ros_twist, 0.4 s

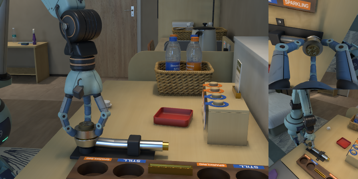R 463 -151 871, 0 -1 -100, -99 15 0, 56, tips 0 -37 147, 29 17 147, -32 19 147. Base. Camera 857 -861 1179, -34 91 -25, 94 35 -1

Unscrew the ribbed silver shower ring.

twist: {linear: {x: 0.000, y: 0.000, z: -0.001}, angular: {x: 0.00, y: 0.00, z: 0.21}}
gripper: {position: 0.036}
thumb: {thumb_x: 0.000, thumb_y: 0.098, thumb_z: -0.055}
index: {index_x: -0.101, index_y: -0.059, index_z: -0.085}
middle: {middle_x: 0.107, middle_y: -0.063, middle_z: -0.087}
cmd_vel: {linear: {x: 0.000, y: 0.000}, angular: {z: 0.000}}
